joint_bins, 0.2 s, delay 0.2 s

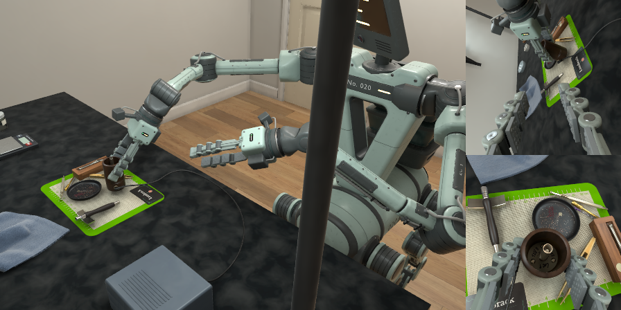R joints 82 57 -76 93 -128 78 61, 712 -379 70, 58 -26 -77, -41 -91 0, 49. L joints 61 24 -51 106 -119 51 -48, 614 -126 170, 46 -82 -34, -64 -3 -77, 40. Torso joints 238. Camera 1125 486 644, -60 -61 -51, -71 70 -1

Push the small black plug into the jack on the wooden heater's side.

131 128 122 127 129 125 130 89 128 128 128 128 128 128 128 89 129
